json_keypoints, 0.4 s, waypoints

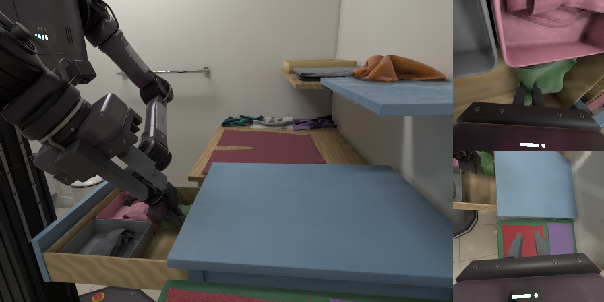R 430 -263 348, 45 43 -78, 87 0 50, 24. L 329 120 35, 37 38 -85, 0 91 41, 12. Base. Camera 585 -579 510, -14 93 -33, 99 14 -4
{"right": {"points": [375.3, -314.5, 442.1, 410.7, -263.5, 337.1, 448.6, -263.4, 359.0]}, "left": {"points": [283.8, 74.2, 136.2, 328.7, 134.1, 41.1, 328.8, 105.0, 28.1]}, "base": [0.0, 0.0, 0.000]}

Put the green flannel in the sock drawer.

{"right": {"points": [375.3, -314.4, 442.1, 410.7, -263.3, 337.1, 448.6, -263.2, 359.1]}, "left": {"points": [284.4, 69.5, 133.9, 329.4, 127.7, 38.1, 329.5, 102.1, 26.7]}}
